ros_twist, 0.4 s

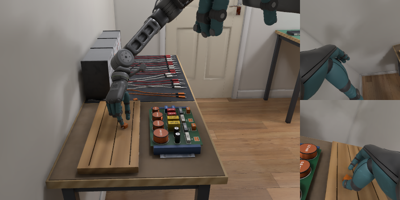R 465 -219 57, -8 27 -96, 73 67 13, 19, tips 15 23 124, 16 70 126, 6 43 74, -10 40 66. L 449 243 459, 0 0 -100, -100 0 0, 96, tips 15 12 123, 21 -106 124, 4 -106 125, -13 -107 122. Base. Camera 702 497 514, -38 -81 -45, -90 43 -1

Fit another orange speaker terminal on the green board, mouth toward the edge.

right_twist: {linear: {x: -0.002, y: -0.002, z: 0.002}, angular: {x: -0.32, y: -0.40, z: 0.49}}
right_gripper: {position: 0.019}
right_thumb: {thumb_x: 0.000, thumb_y: 0.000, thumb_z: 0.000}
right_index: {index_x: 0.000, index_y: 0.000, index_z: 0.000}
right_middle: {middle_x: 0.000, middle_y: 0.000, middle_z: 0.000}
right_ring: {ring_x: 0.000, ring_y: 0.000, ring_z: 0.000}
left_twist: {linear: {x: 0.000, y: 0.000, z: 0.000}, angular: {x: 0.00, y: 0.00, z: 0.00}}
left_gripper: {position: 0.096}
left_thumb: {thumb_x: 0.000, thumb_y: 0.000, thumb_z: 0.000}
left_index: {index_x: 0.000, index_y: 0.000, index_z: 0.000}
left_middle: {middle_x: 0.000, middle_y: 0.000, middle_z: 0.000}
left_ring: {ring_x: 0.000, ring_y: 0.000, ring_z: 0.000}
cmd_vel: {linear: {x: 0.000, y: 0.000}, angular: {z: 0.000}}
